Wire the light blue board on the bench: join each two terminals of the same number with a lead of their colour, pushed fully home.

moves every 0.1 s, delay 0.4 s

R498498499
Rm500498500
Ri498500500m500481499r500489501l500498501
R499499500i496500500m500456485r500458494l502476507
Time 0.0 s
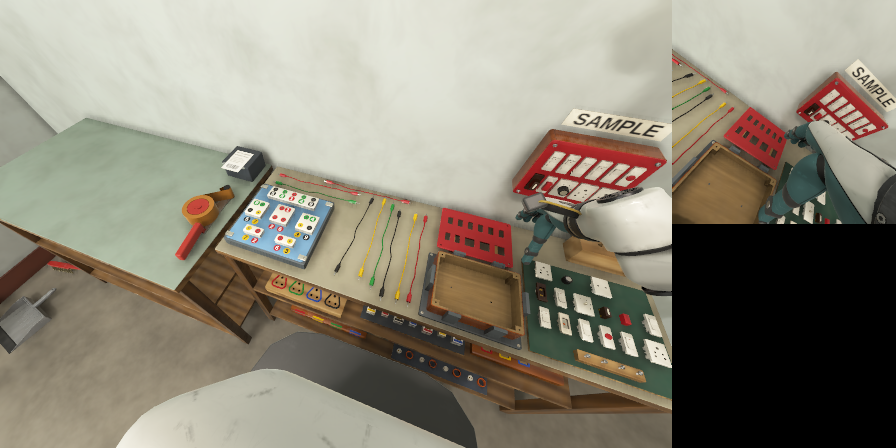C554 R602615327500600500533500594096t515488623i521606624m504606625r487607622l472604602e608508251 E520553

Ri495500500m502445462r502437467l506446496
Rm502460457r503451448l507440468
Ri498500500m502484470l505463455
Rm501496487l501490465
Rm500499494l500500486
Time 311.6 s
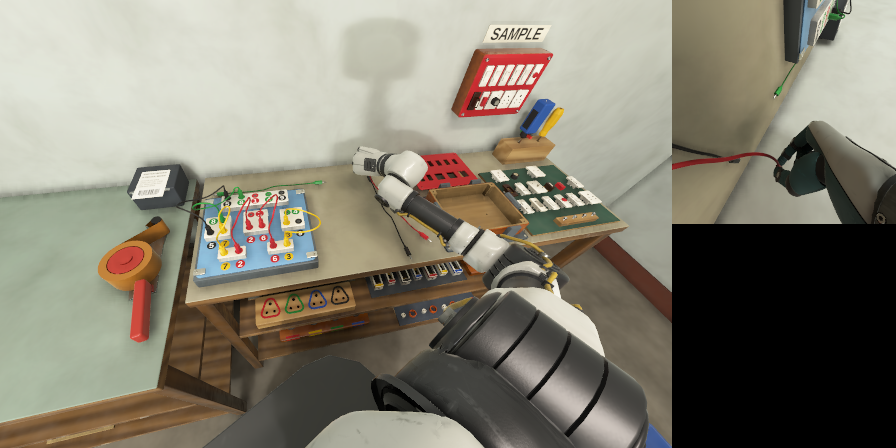C550 R528620413517543589402513513000t515538623i516555625m506544568r490541561l479540555e587597303 E462546

R456500483494481507500t500503500
R456502484490481506500t501504499i501496498m500500499r500500499l500500499
R456503487487481503500t501505499i501495498m500500498
R455504489484480501500r500500498
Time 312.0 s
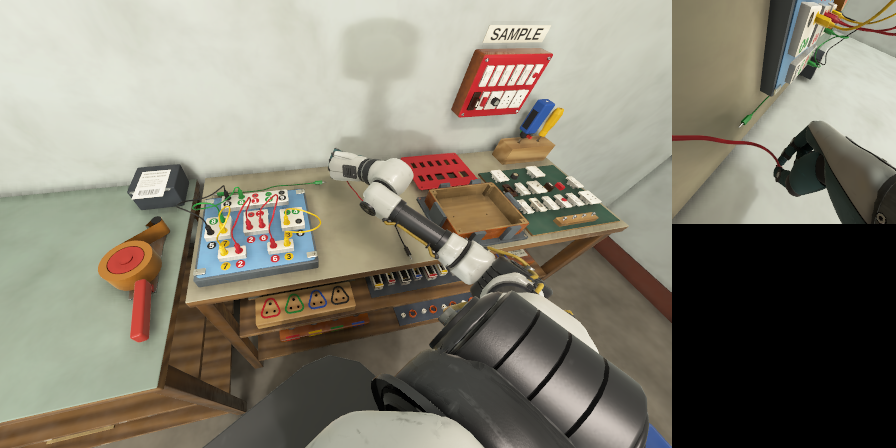C550 R506614405490530595401511487000t515538623i516555625m506544568r490541561l479540555e583603300 E462546

R458506494482480498500l500500499
R463509501481482494500m500500499r500501499
R471514508481485489500
R479519511481487486500
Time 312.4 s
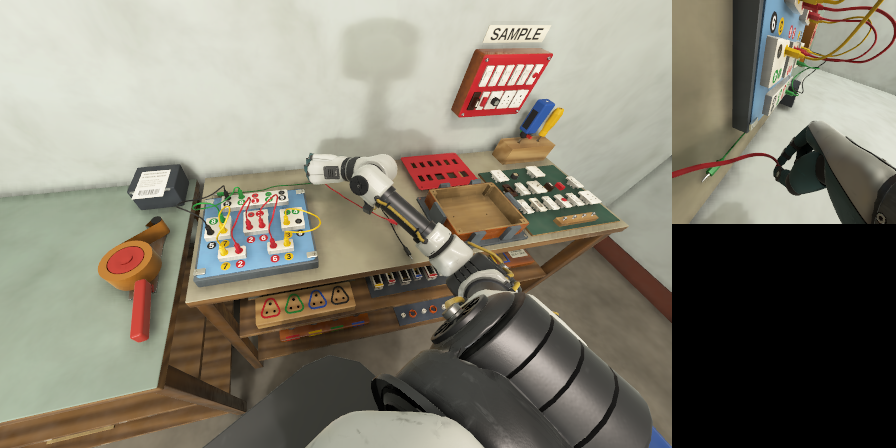C550 R487616399464541584408501461000t515538624i516555625m506544567r490541560l479540554e574607304 E462546

R485523510483489484500
R490525506486492484500
R494524502489495486500
R498521500
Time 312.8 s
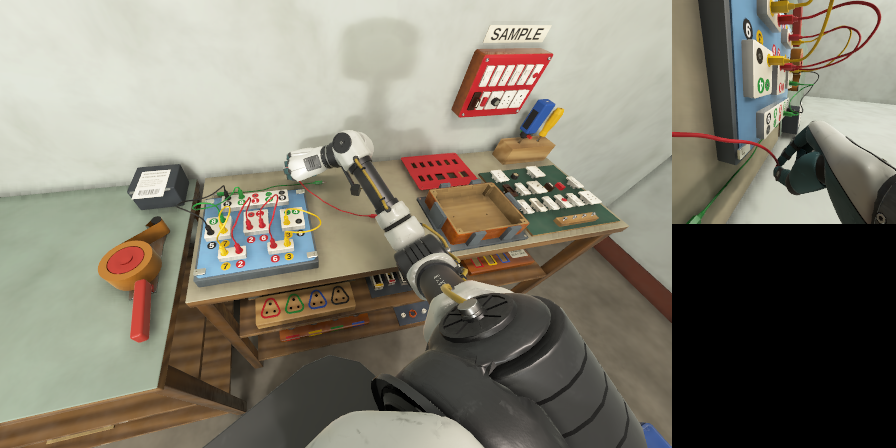C550 R473623399452565559420496440000t516538624i516555625m506544566r490542559l478540553e549608315 E462546

R500514499
R501506499t500503499i500496499
Ri500497499
R500500498i501496499m500500501
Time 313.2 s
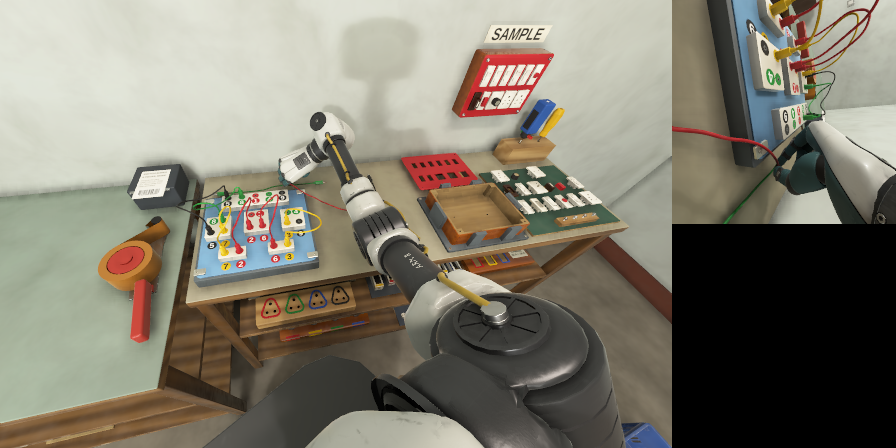C550 R469634401462583541427499432000t516538624i516555625m506544566r490542559l478540553e527598324 E462546

Rt500504499
Rr500499501
Rt500500499i500500499m500500502r500500502l500500502
Rt500496500i499505500m500500502r500498506l501498503
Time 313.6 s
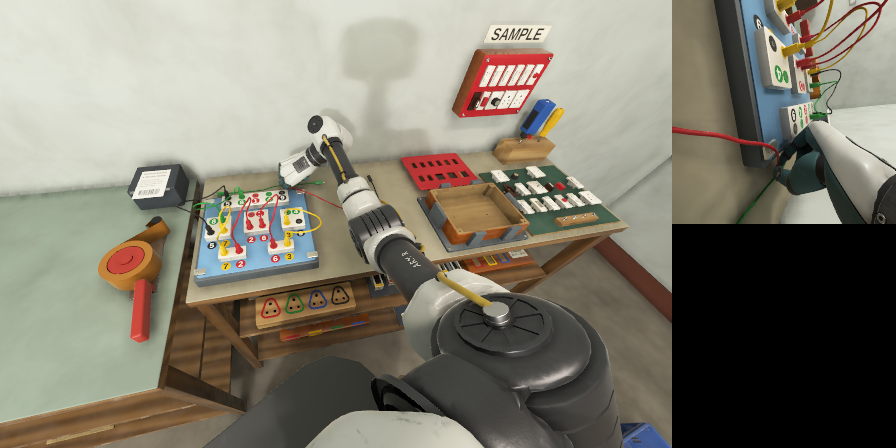C550 R469637402462583541426500432000t515538624i516555625m506544566r490542559l478540553e525597325 E462546

Rt500495501i499507501m500498505l501499505
Rt500495501i499507501r500499505
Rt500498500i499507501m500499504l500500503
R498496498t500499500i499506501
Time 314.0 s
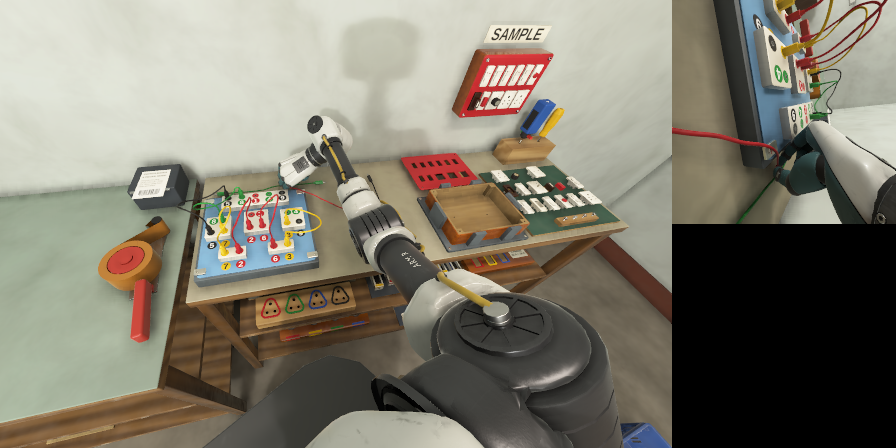C550 R469637402462583541426500432000t515537624i516555624m506544568r490542560l478540554e525597325 E462546

R497490500i499506501m500501501
R495483502i499505501m500501501
R493475506i500499500
R493476506
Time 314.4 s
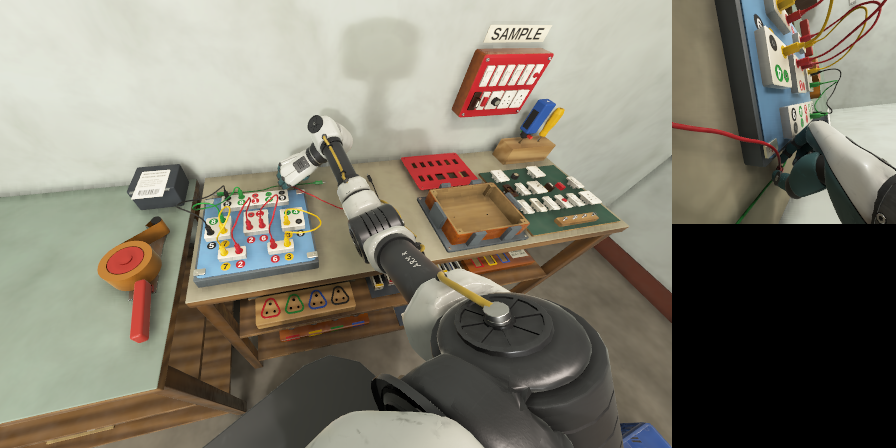C550 R469637402462583540426500432003t515532624i516559625m506542573r490540566l479539559e525597325 E462546

R496485503
hold
Ri500499500
hold
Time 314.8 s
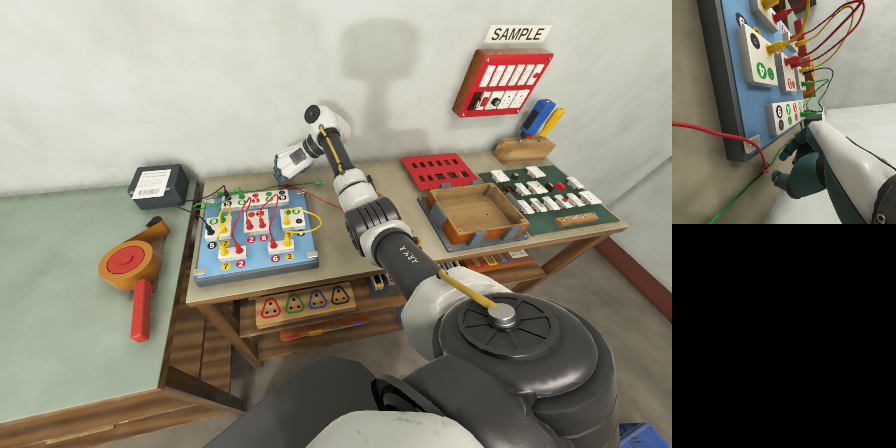C550 R467630404462583541426500432006t515532625i515563626m507543574r490540566l479539560e523594326 E462546

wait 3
R501498498 B500500501
R505498498 B501499503
R510498497500501500500 B502498507
R515498497500503500500 B504497512
R519499496500504500500 B505496516
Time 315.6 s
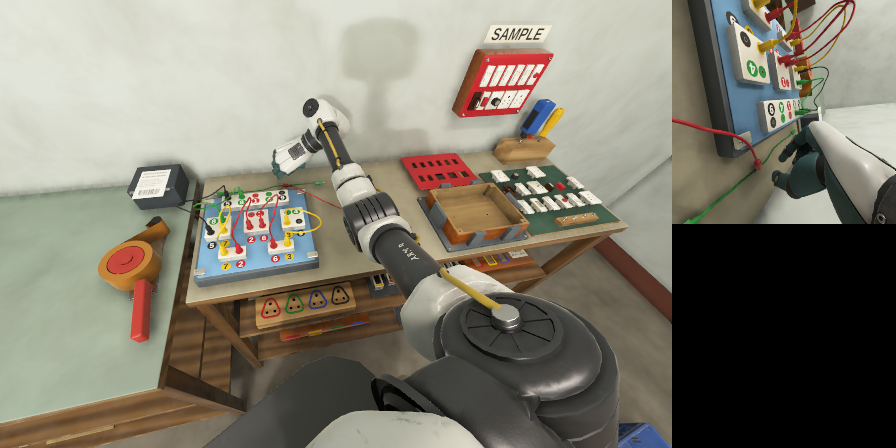C550 R466628404462583541426500432005t515532625i515561626m507543574r490540566l479539560e521592327 E462546

R522498496500504500500 B505496518
R525498495500504500500 B506495520
R527497494500504500500 B506495521
R526498493500504500500 B506495521
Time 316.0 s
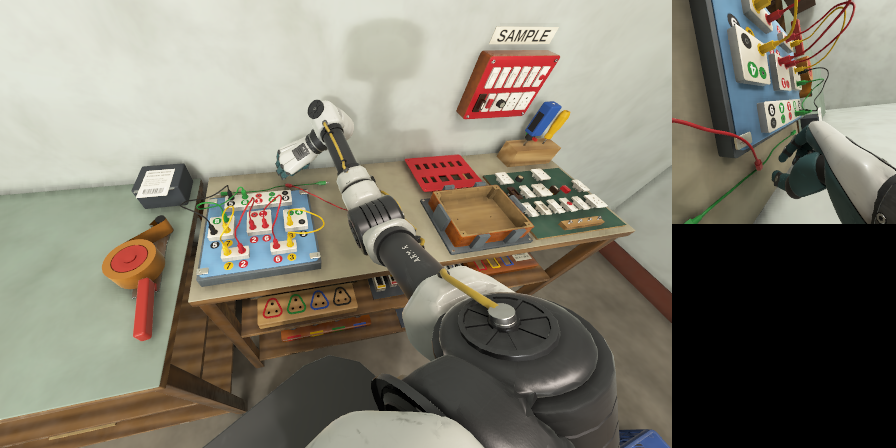C550 R470628404463583541425500434005t515532625i515561626m507543574r490540566l479539560e525594327 E462546

R525498493500504500500 B506495521
R522498493500503500500 B506495519
R520499494500503500500 B505496517
R517499495500503500500 B504497514
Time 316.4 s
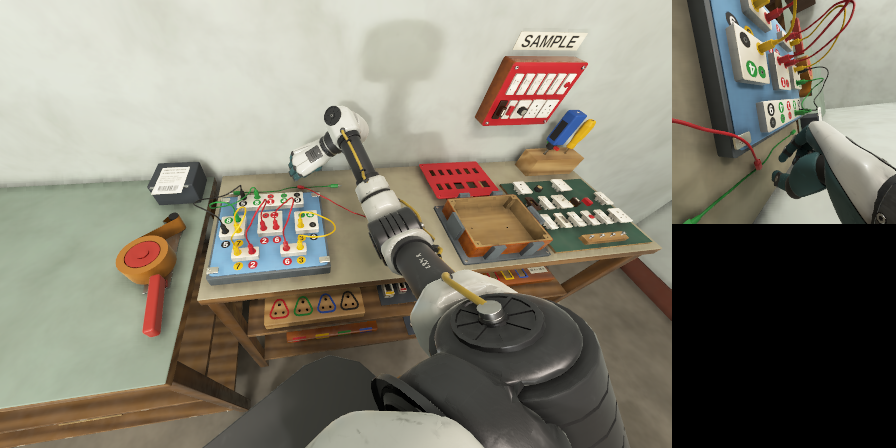C550 R480628403466583544421500438005t515532625i515561626m507543574r490540566l479539560e536599324 E462546

R512498495500502500500 B503498510
R507497496 B502498506
hold
hold
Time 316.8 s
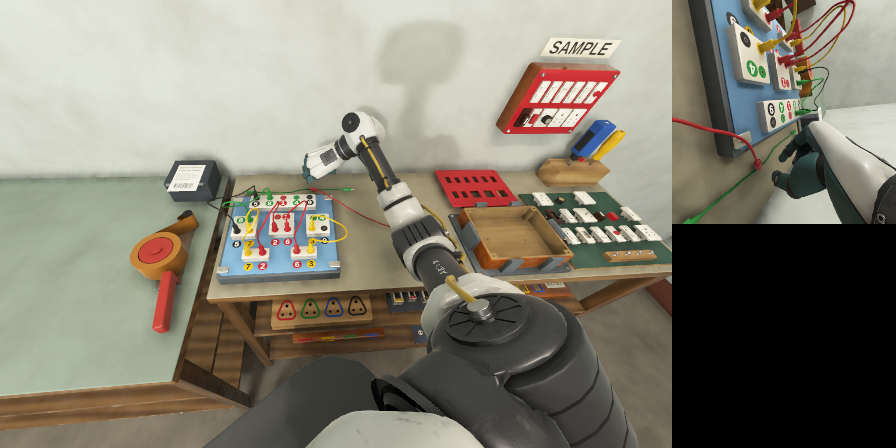C550 R490628401468583545418500443005t515532625i515561626m507543574r490540566l479539560e548601321 E462546

hold
hold
R502505499497500504500
R505511499493501508500
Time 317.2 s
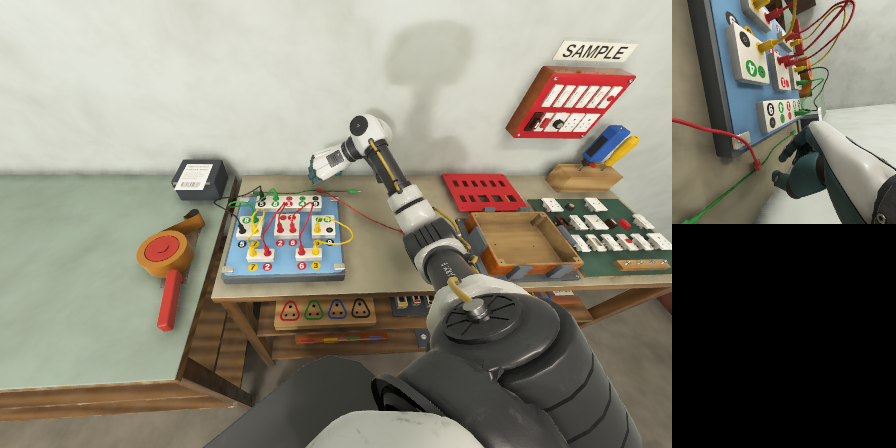C550 R494628400469583546417500444005t515532625i515561626m507543574r490540566l479539560e553601320 E462546

R507514499491501510500
R506514498492500509500
R503512496495500506500
R501509494
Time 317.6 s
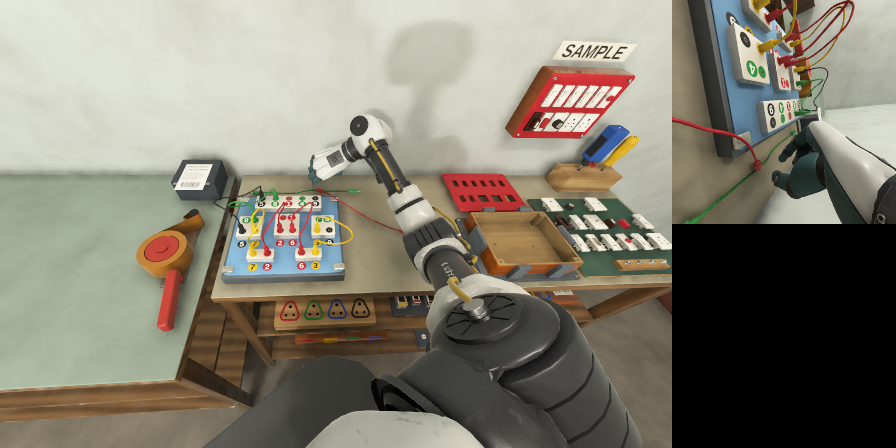C550 R494629400467583544417497444005t515532625i515561626m507543574r490540566l479539560e553601321 E462546

R501505494
R501502496
R500500498
hold
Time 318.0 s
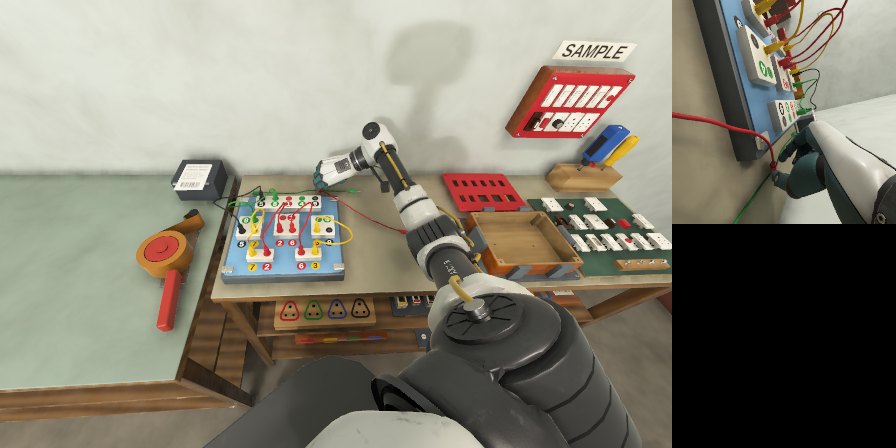C550 R496636399457583535418481446005t515532625i515561626m507543574r490540566l479539560e554600321 E462546

hold
Rt500505500i501494500
R500498498
Rt500505500i501493500
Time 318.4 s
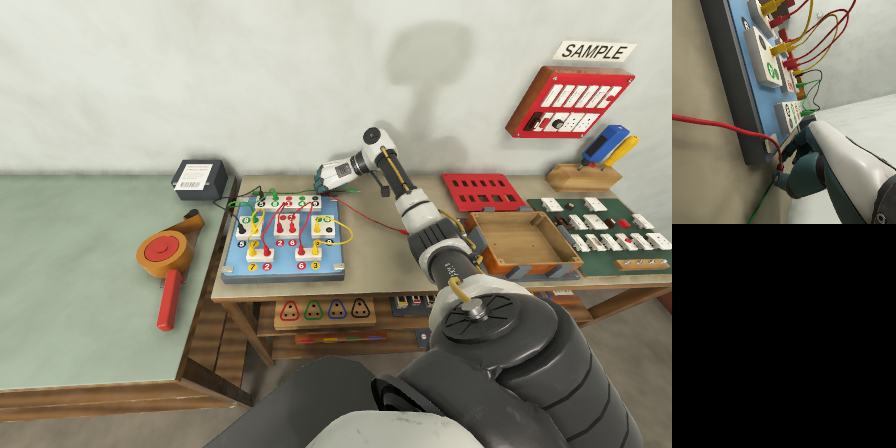C550 R496638398457583535418481446005t515532625i515561626m507543574r490540566l479539560e555601320 E462546

Rt500503499i500496499
Rt500505498i501494498m500500498r500500498l500501498
Rm500500497r500500497
R500497498t500505499m500500497l501500497
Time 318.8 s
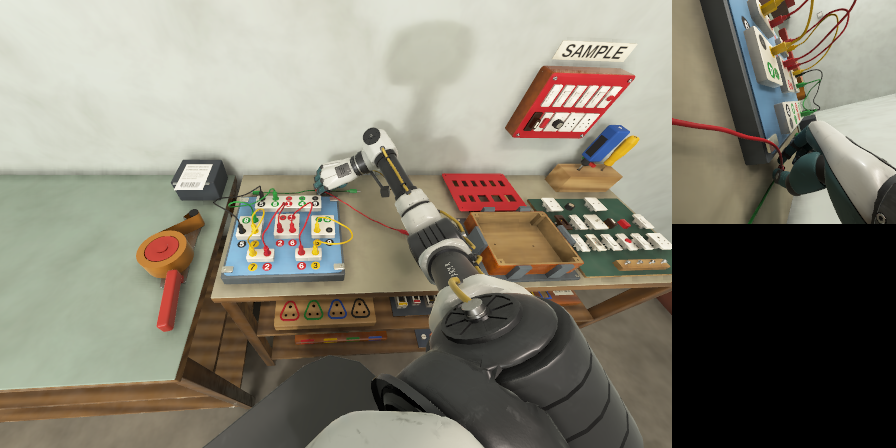C550 R496638398457583535418481446000t515536625i516557626m507543574r490540566l479539560e555601320 E462546

R500494498m500500497r500500497l500500498
R500491499m500500497l500500498
R500486499
R500483499r499501499
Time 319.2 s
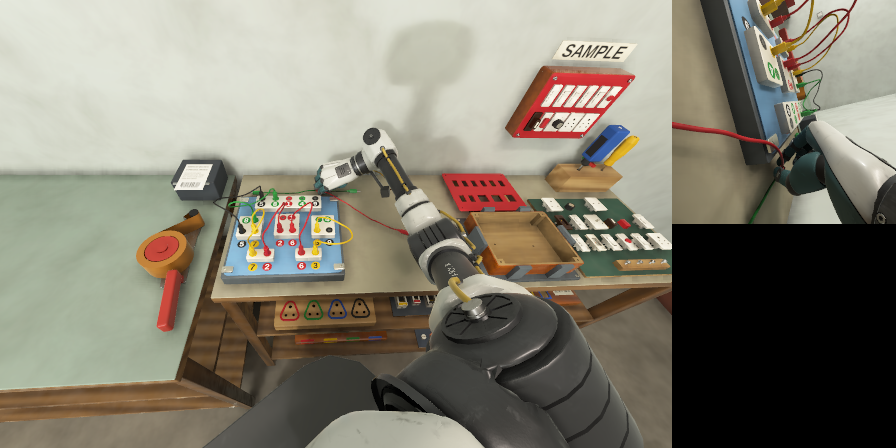C550 R496638398457583535418481446000t515538624i517554625m507543572r490540564l479540558e555601320 E462546

R500487498
hold
hold
hold
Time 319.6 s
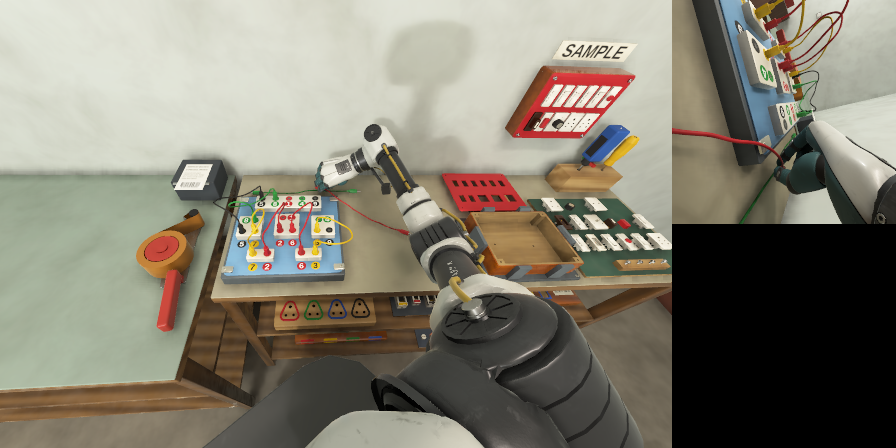C550 R496634398457583535418481446000t515538624i517554625m507543569r490540562l478540556e556600320 E462546

R499489499
R499482499
R500484498r500500499
hold
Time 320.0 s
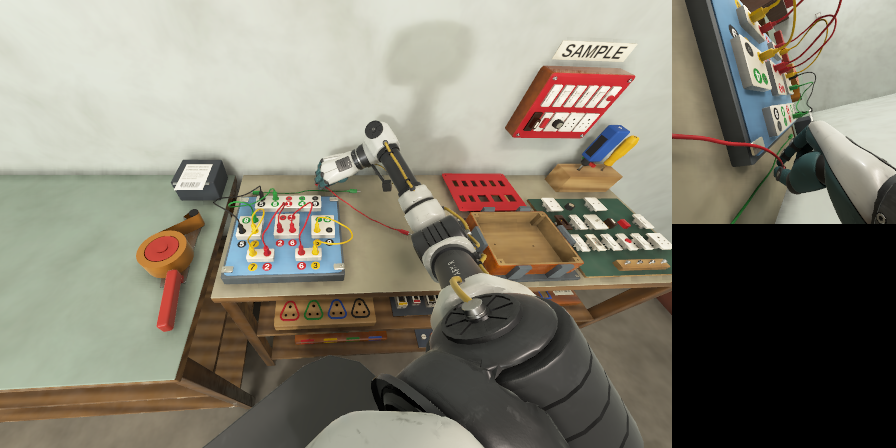C550 R496633398457583535418481446000t515538624i517554625m507543569r490541561l478540555e557599320 E462546

hold
hold
Rt500503499i500497499m500500499l501501499
Rr500501499
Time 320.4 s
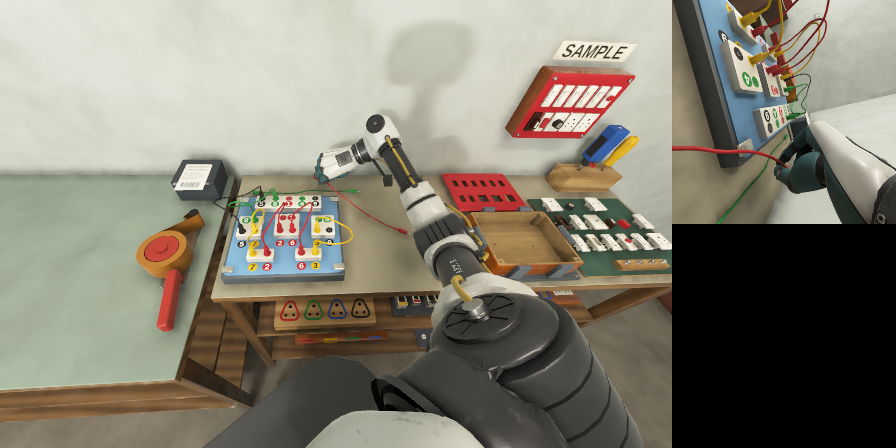C550 R496628398457583535418481446000t515540624i517552625m507543569r490541561l478540555e558598321 E462546

R499499501
R498503508t501499500i500502500m500500502r500500502l500500501
R497506512t500494501i499508501m500500505r500498503l500500503
R497504508t500492501i499510501m500500506r500498504
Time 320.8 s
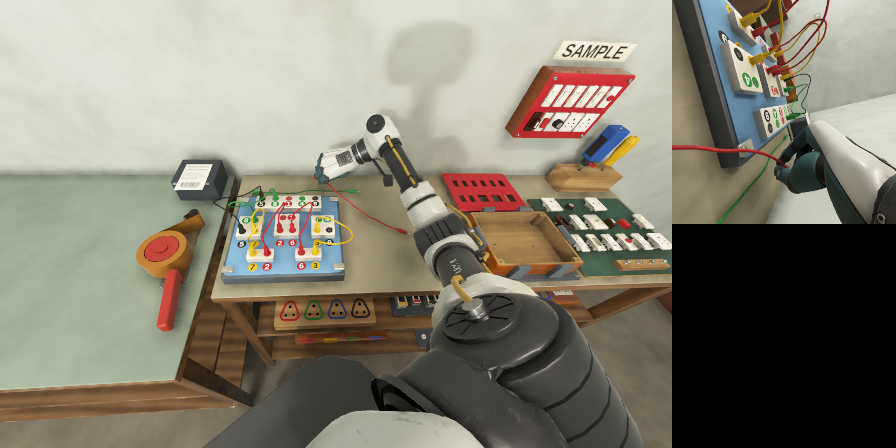C550 R496628398457583535418481446000t515540624i517551625m507543568r490541560l479540555e558598321 E462546

Rt500493501i499508501r500499503l500500502
Rr500500502l500500502
Rr500500502
Rr500501502l500499501
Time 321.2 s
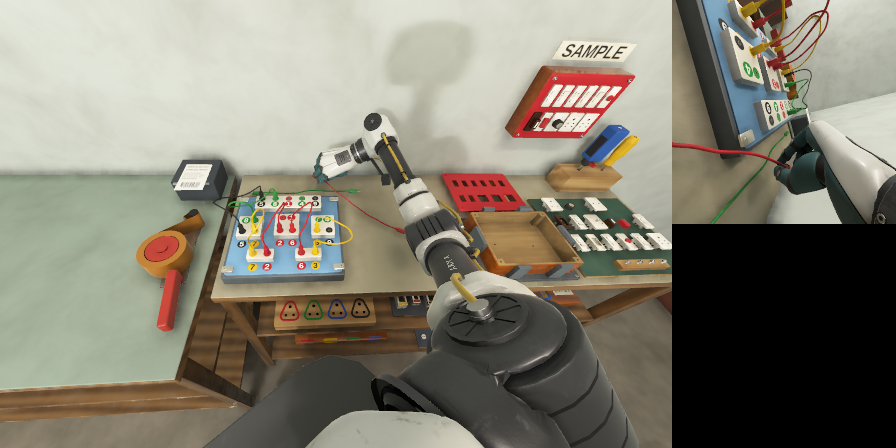C550 R495630402457583535418481446000t515537624i516555625m507543571r490540562l478540556e553597323 E462546

hold
hold
R498496502504495498500l501499501
R496494505507489496500
R496494505510483494500
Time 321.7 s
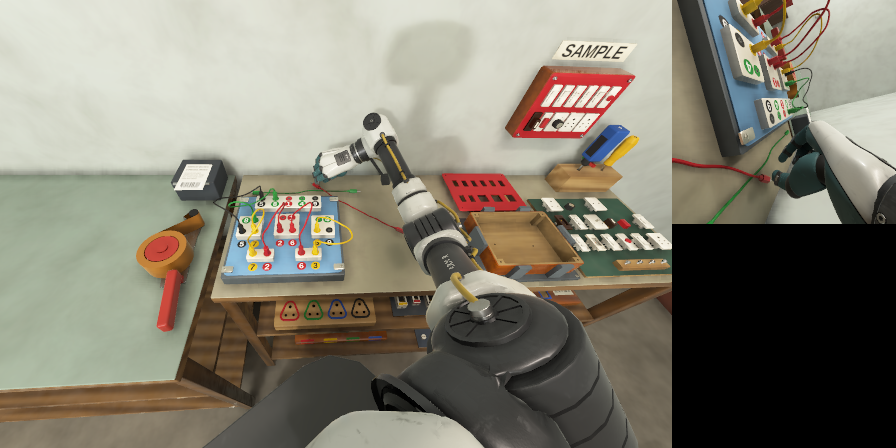C550 R495630402457583535418481446005t515532625i516561625m507543574r490540566l478540559e552597323 E462546

R497497504512481493500
R497500506510485495500
R496502508505491497500
R497500505502496498500
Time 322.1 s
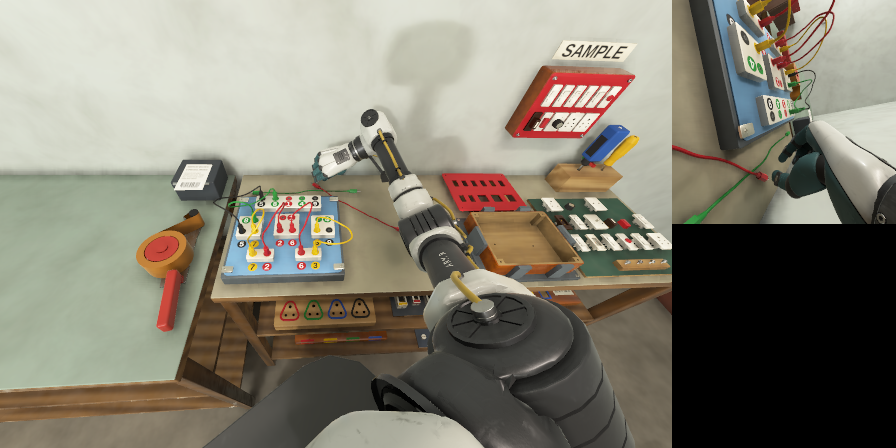C550 R494630403457583536422486439005t515532625i516561625m507543574r490541567l479539560e548595326 E462546

hold
hold
R500498497500500500500
hold
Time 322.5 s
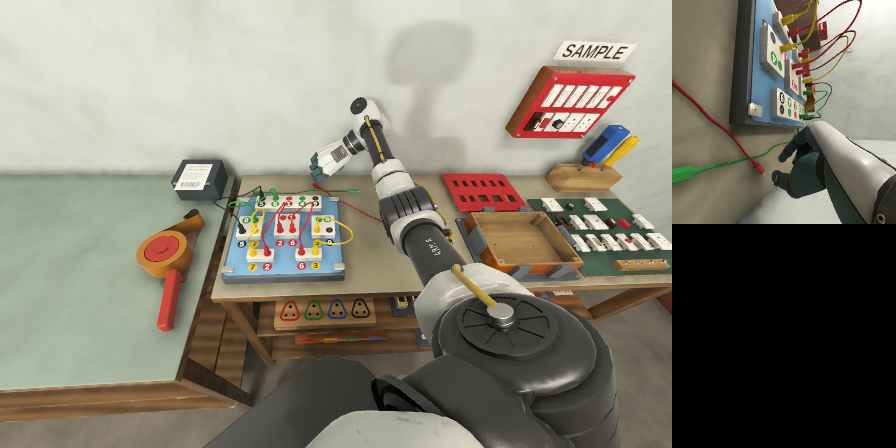C550 R493630407454581537436499423005t515532625i516561625m507543574r490541567l479539560e537588331 E462546

hold
hold
hold
hold
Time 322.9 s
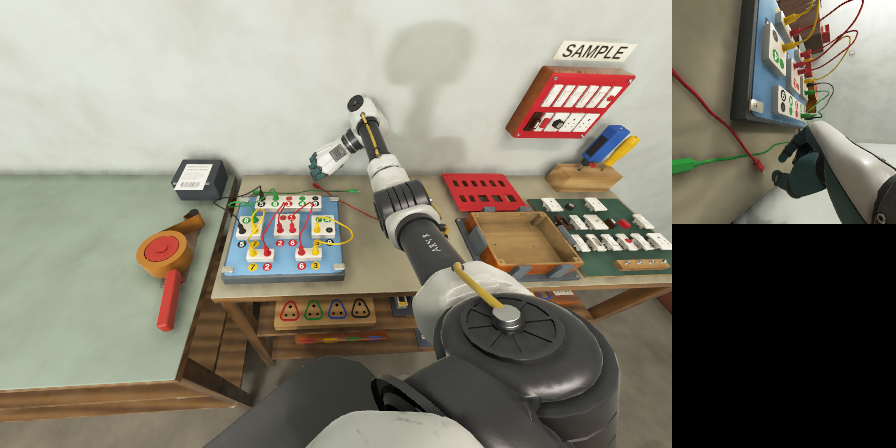C550 R493630407455581537437500422005t515532625i516561625m507543574r490541567l479539560e535586332 E462546

hold
R501497497
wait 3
R503507495503501506500
R506516493507501512500
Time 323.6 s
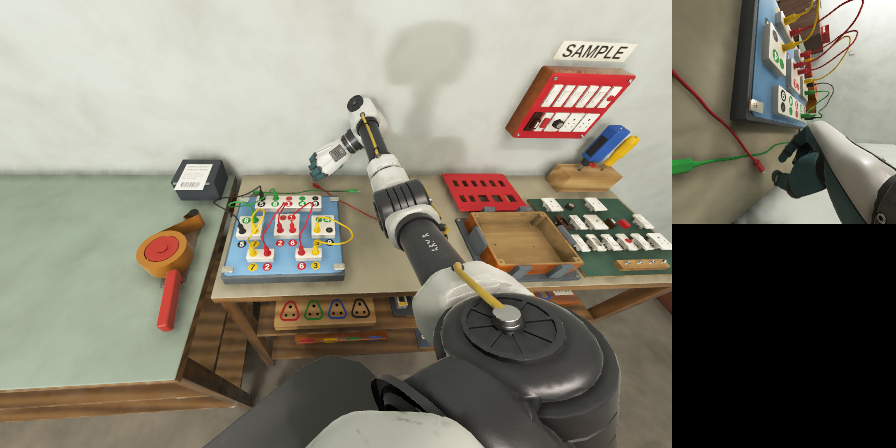C550 R492630407455581537437500422005t515532625i516561625m507543574r490541567l479539560e535586331 E462546

R509521491508501514500
R507518492508502514500t500502500i500499500
R504515494505501509500t500506499i500495499m500500499r500500498l500501498
R501511497502500504500t500501500i499500500m499500500r500500499l500501500
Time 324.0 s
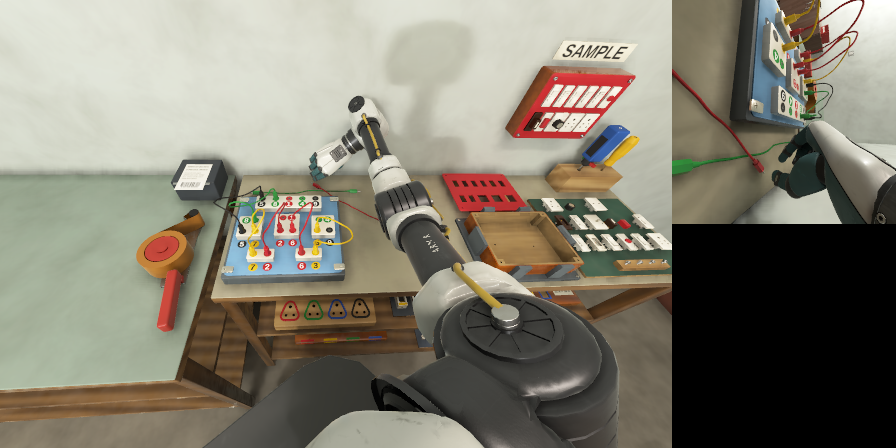C550 R493631407452579538437499422005t515532625i516561625m507543574r490541567l479539560e538588330 E462546

R498506498t500505499i500496499m500500499r500500499l500500499
R499504498t500499500i500501500m500500501r500500501l500500501
hold
Ri500502501
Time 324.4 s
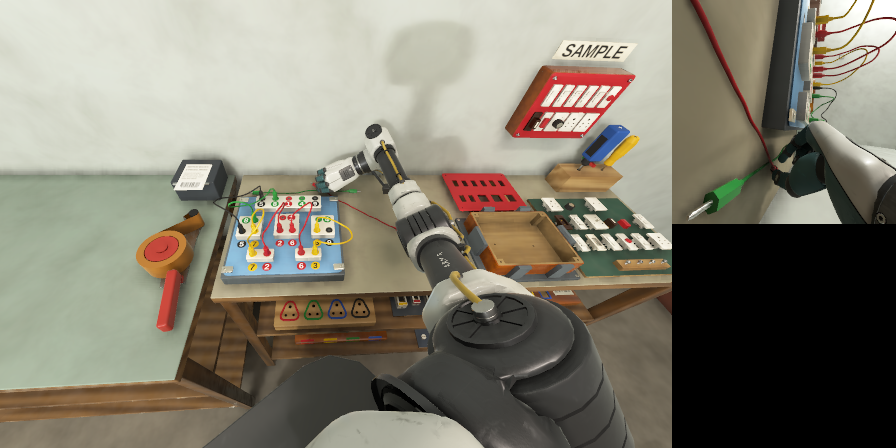C550 R495639405441566547436496424002t515534624i516559625m507543574r490541566l479539559e548596325 E462546

Rt502498501
hold
Rt502499500i500501500
Rt502504499i501496499m500500498r500500498l500500499
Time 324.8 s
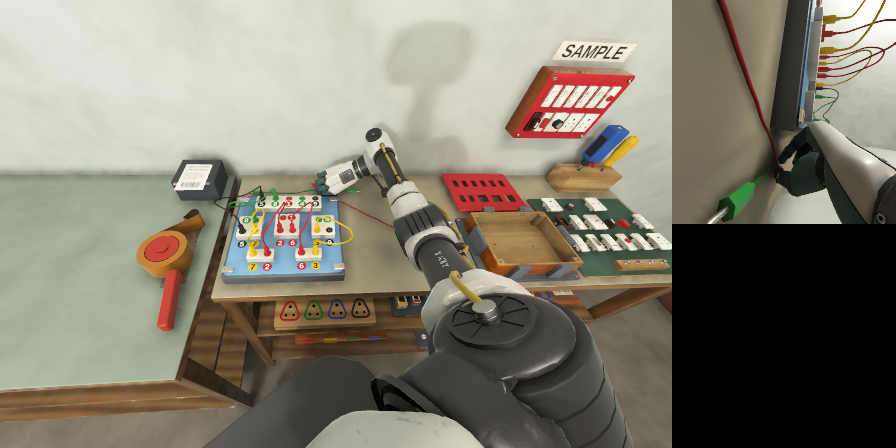C550 R495641405439564547436495423000t514536624i516558625m506543574r490540566l479539559e547596325 E462546

Rt502505499i501495499m500500497r500500497l500500497
R498501500m500500497r500500497
R496501502m500500497r500500497l501500497
Rm500500497r500500497
R498501500i501496499m500500497l501501498
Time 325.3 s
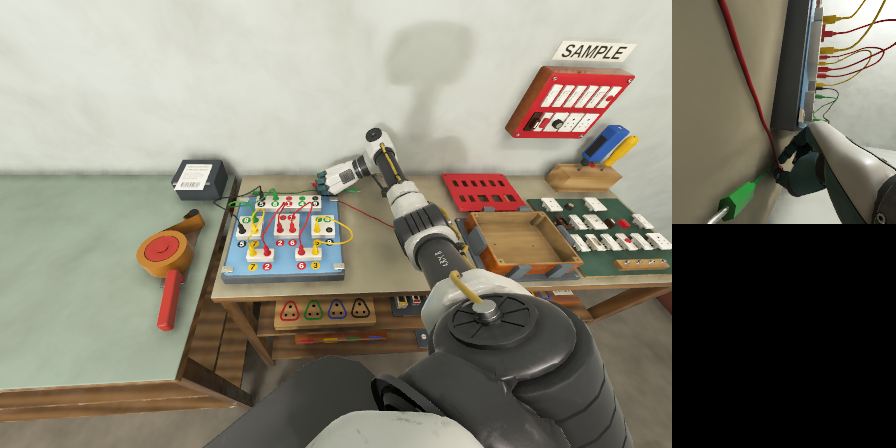C550 R495641405439564547436495423000t514537624i516558625m506544573r490541565l478539559e547596325 E462546

R499500499499501498500t501503499m500500497r500501498l500501498
R499499499498501497500
R498496499494500492500
R498492500490500489500r500501499
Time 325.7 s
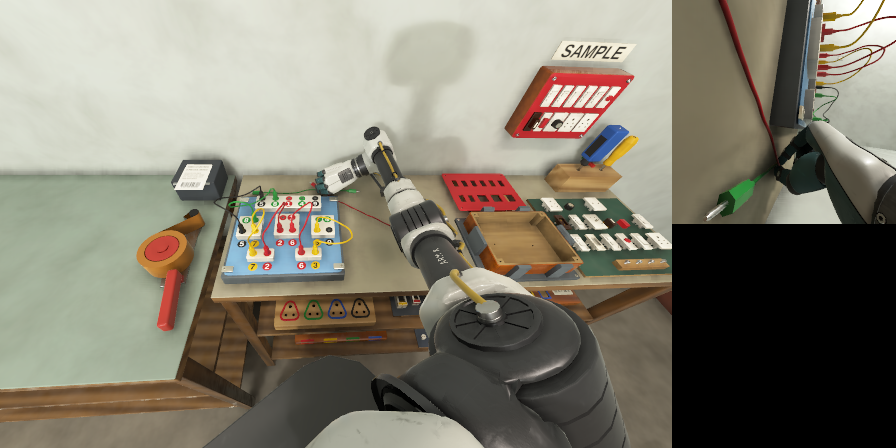C550 R494641406439564547436495423000t515539623i516556625m506544570r490540562l479540556e545595327 E462546

R498486499491500489500
R499482499494500492500t500502500i500497499
R500486498
Rr500499501l500500501
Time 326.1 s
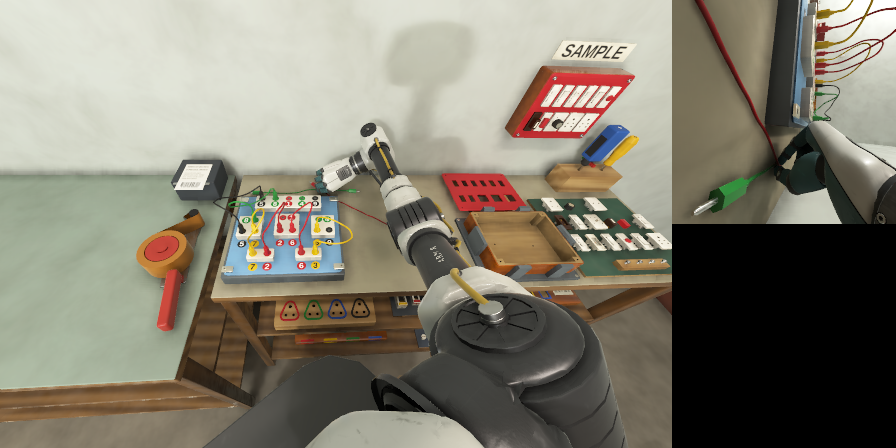C550 R493641406444571543436495424000t515539623i517556625m507544567r490541560l479541554e543594327 E462546

R501497497m500500501
Rt500503499
hold
R499496498
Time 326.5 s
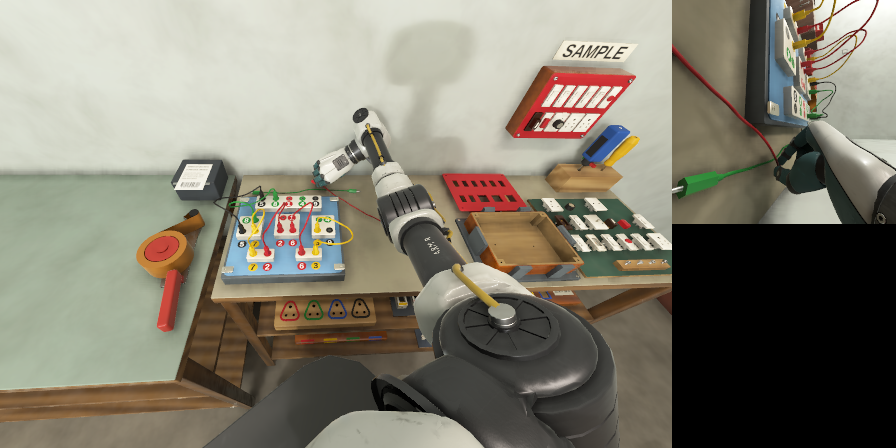C550 R494637406451579537435495424000t515539624i516555625m507544567r490542559l479541554e538588330 E462546

R499489498
R500482497
R501486497
R500494497
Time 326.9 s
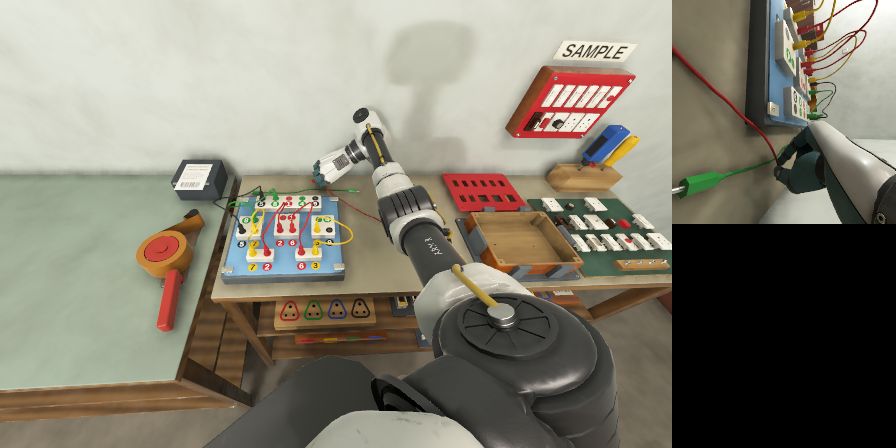C550 R494636406451579537435495424000t515539624i516555625m507544568r490541560l478541555e538589330 E462546

hold
hold
hold
hold
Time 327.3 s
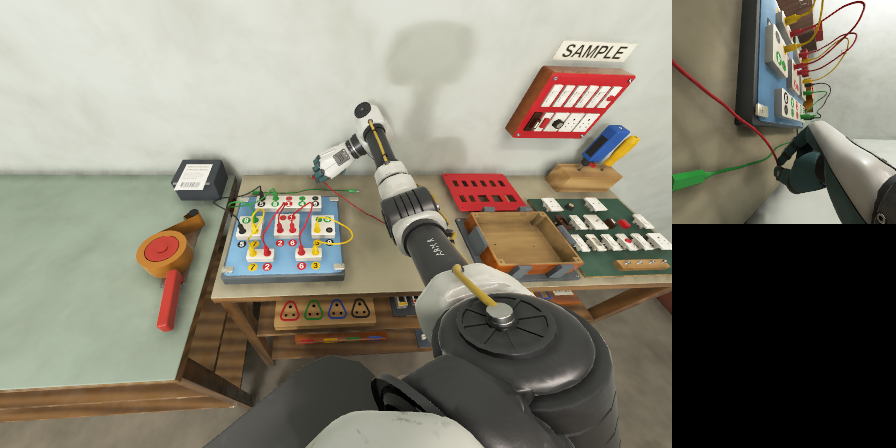C550 R494632406451579537435496424000t515539624i516555625m507544568r490541560l478541555e539589330 E462546

R501509497
R502520496
R501520496
R500510498
R500502498t500500499i500499500m500500501r500500501l501499501
Rt500496500i499503500m500500502r500499503l500500502
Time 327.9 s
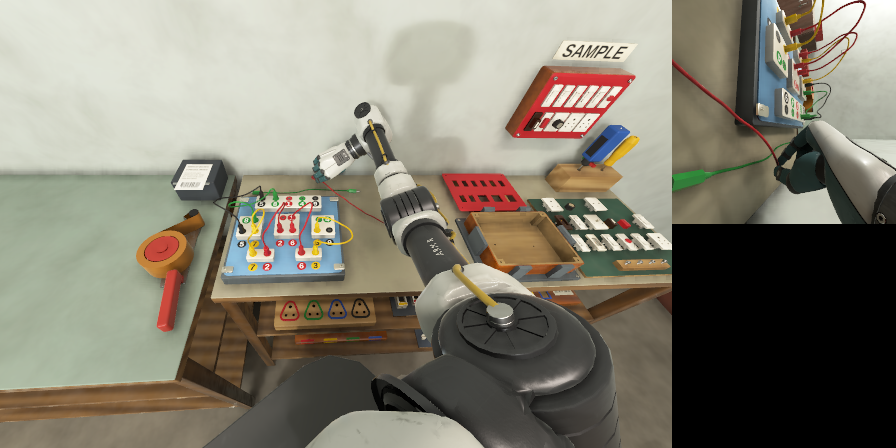C550 R494633406451579537435496424000t515539624i516555625m507544568r490541560l478541555e539589330 E462546

Rt500494500i499506500m500501504r500498503l500500502
Rt500494501r500499503l500500502
Rm500500502l500500502
R500497498m500500502r500500502
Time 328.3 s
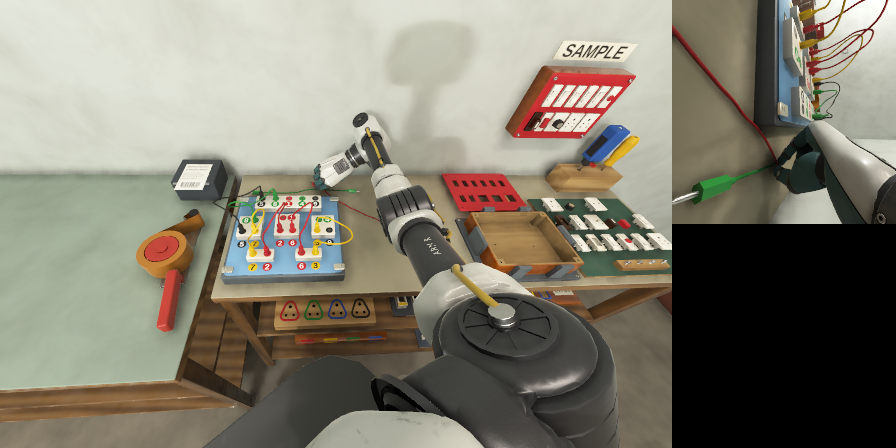C550 R494640405451579537435495424000t515539624i516555625m507544568r490541561l478540555e537589330 E462546

R500490498r500501502l500500501
R500483497m500499501l501499501
R501479497
R501481497
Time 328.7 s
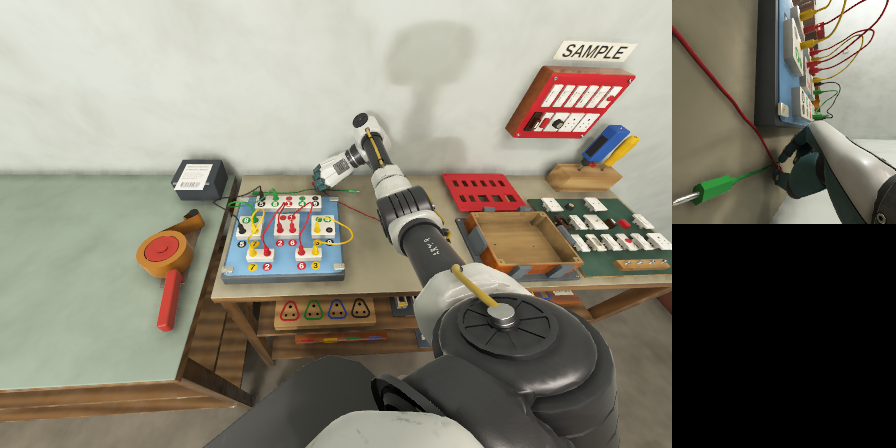C550 R494640405451579537435495424004t515533624i516561625m507544572r490540564l478540558e537589330 E462546

R500487497
hold
hold
hold
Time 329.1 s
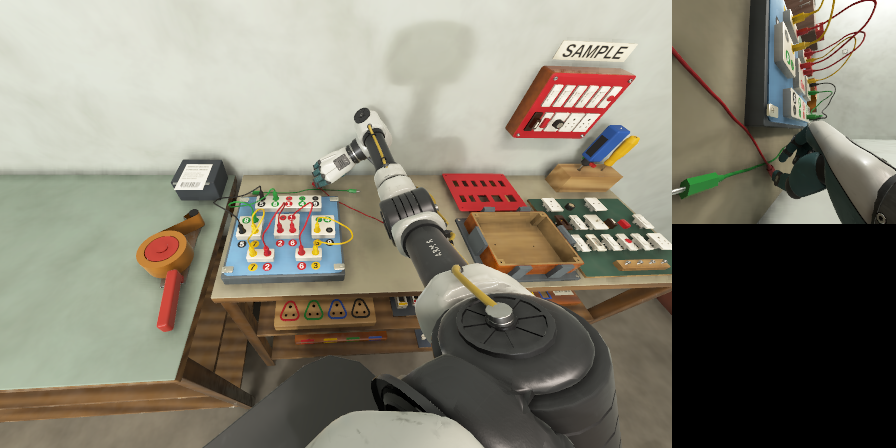C550 R494635405451579537435496424005t515532624i515561625m507544574r490540566l479539559e539590330 E462546

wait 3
R500504498505500505500
R500511497510500511500
R501516497512501513500
R500515497511501513500i500499500
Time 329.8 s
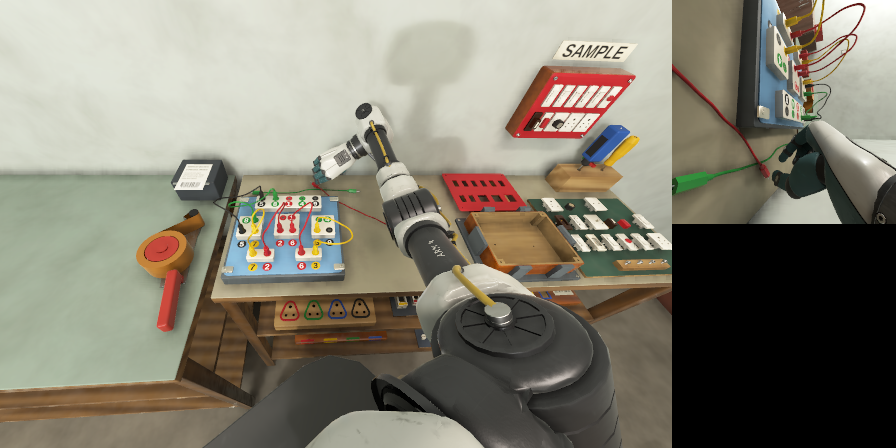C550 R494632405451579537435495424005t515532624i515561625m507543574r490540566l479539559e540590329 E462546

R499513498507501509500t501505499i501497499m500500499r500500499
R499510498t500503500i500498500m499500500
R499506498t500504499i500498499
R499502498t500503499i500497499m500500497r500500497l500500498
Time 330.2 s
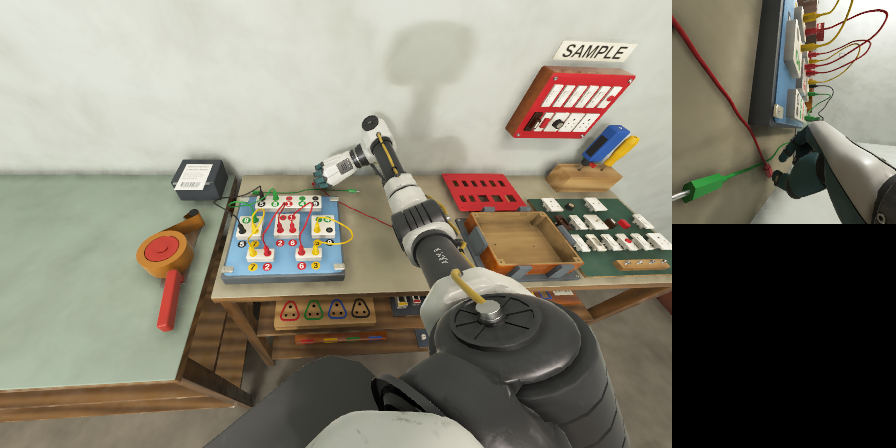C550 R494636405443568545435496424005t515532624i515561625m507543574r490540566l479539559e547595326 E462546

R500500498t501500500i500501500m500500501r499500500l500500501
Rt501503499i500499500m500500499r500500499l500500499
Ri500499500m500500497r500501498l500501498
Rm500500497r500500497l500500497
